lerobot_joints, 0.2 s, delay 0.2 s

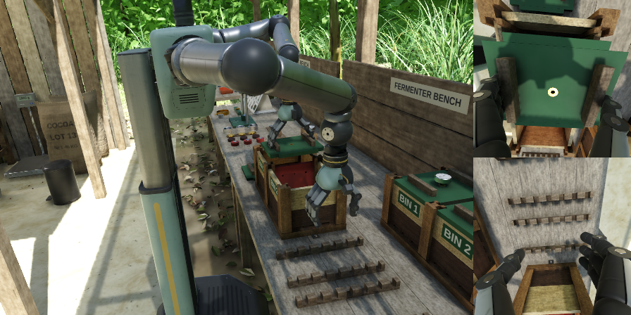R joints 105 72 -126 115 -69 -5 -56, 414 -407 194, 0 -1 -100, -99 -10 0, 90, tips 0 -55 145, 23 53 146, 0 53 147, -23 53 147. L joints 101 19 -110 120 -71 0 15, 397 57 243, 0 1 -100, 99 10 0, 126, tips 0 85 139, 23 -82 142, 0 -82 142, -23 -82 142. Torso joints 842. Base. Camera 152 -1165 690, 2 93 -38, 99 -6 -8
{"right_j1.pos": 104.5, "right_j2.pos": 72.2, "right_j3.pos": -125.5, "right_j4.pos": 114.5, "right_j5.pos": -68.7, "right_j6.pos": -5.2, "right_j7.pos": -55.7, "right_grip.pos": 71, "right_thumb_x.pos": 0.0, "right_thumb_y.pos": -54.7, "right_thumb_z.pos": 145.2, "right_index_x.pos": 23.0, "right_index_y.pos": 53.2, "right_index_z.pos": 146.4, "right_middle_x.pos": 0.0, "right_middle_y.pos": 52.7, "right_middle_z.pos": 147.1, "right_ring_x.pos": -23.0, "right_ring_y.pos": 53.0, "right_ring_z.pos": 147.0, "left_j1.pos": 100.6, "left_j2.pos": 19.2, "left_j3.pos": -110.3, "left_j4.pos": 120.5, "left_j5.pos": -70.9, "left_j6.pos": 0.0, "left_j7.pos": 15.5, "left_grip.pos": 100, "left_thumb_x.pos": 0.0, "left_thumb_y.pos": 85.4, "left_thumb_z.pos": 139.0, "left_index_x.pos": 23.0, "left_index_y.pos": -81.7, "left_index_z.pos": 142.0, "left_middle_x.pos": 0.0, "left_middle_y.pos": -81.5, "left_middle_z.pos": 141.9, "left_ring_x.pos": -23.0, "left_ring_y.pos": -81.8, "left_ring_z.pos": 141.8, "t1.pos": 841.8, "forward.pos": 0.0, "left.pos": 0.0, "turn_left.pos": 0.0}

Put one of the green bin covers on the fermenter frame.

{"right_j1.pos": 104.6, "right_j2.pos": 72.2, "right_j3.pos": -125.5, "right_j4.pos": 114.6, "right_j5.pos": -68.9, "right_j6.pos": -5.2, "right_j7.pos": -55.6, "right_grip.pos": 72, "right_thumb_x.pos": 0.0, "right_thumb_y.pos": -55.1, "right_thumb_z.pos": 145.1, "right_index_x.pos": 23.0, "right_index_y.pos": 53.4, "right_index_z.pos": 147.2, "right_middle_x.pos": 0.0, "right_middle_y.pos": 53.1, "right_middle_z.pos": 147.0, "right_ring_x.pos": -23.0, "right_ring_y.pos": 53.4, "right_ring_z.pos": 147.0, "left_j1.pos": 101.2, "left_j2.pos": 2.7, "left_j3.pos": -109.0, "left_j4.pos": 108.6, "left_j5.pos": -69.3, "left_j6.pos": 4.3, "left_j7.pos": 20.7, "left_grip.pos": 100, "left_thumb_x.pos": 0.0, "left_thumb_y.pos": 51.1, "left_thumb_z.pos": 150.2, "left_index_x.pos": 23.0, "left_index_y.pos": -60.7, "left_index_z.pos": 149.5, "left_middle_x.pos": 0.0, "left_middle_y.pos": -59.9, "left_middle_z.pos": 149.6, "left_ring_x.pos": -23.0, "left_ring_y.pos": -66.1, "left_ring_z.pos": 147.7, "t1.pos": 841.0, "forward.pos": 0.1, "left.pos": -0.1, "turn_left.pos": 0.0}
